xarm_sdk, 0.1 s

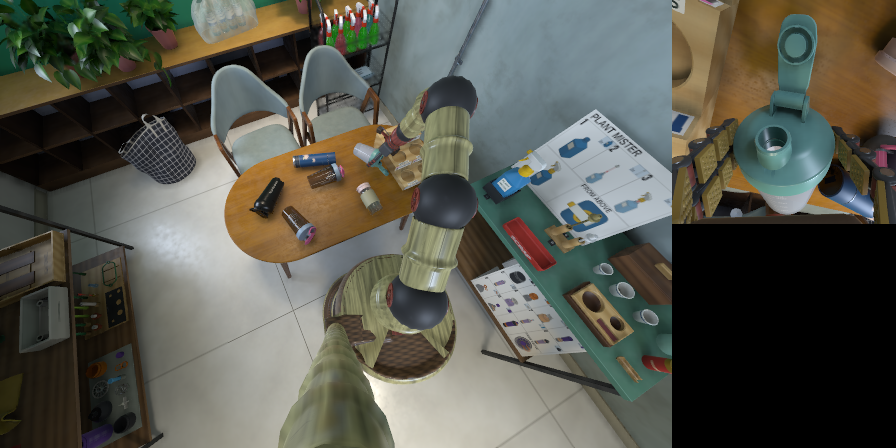R 735 -99 105, 27 27 -93, -70 71 0, 92. Camera 35 183 1058, 35 -4 -93, -11 -99 0
arm.set_servo_cartesian([734.9, -98.8, 104.7, 179.9, 22.1, -135.3])
arm.set_gripper_position(592)

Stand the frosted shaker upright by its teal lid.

arm.set_servo_cartesian([735.9, -99.5, 106.9, 179.8, 22.1, -135.3])
arm.set_gripper_position(534)
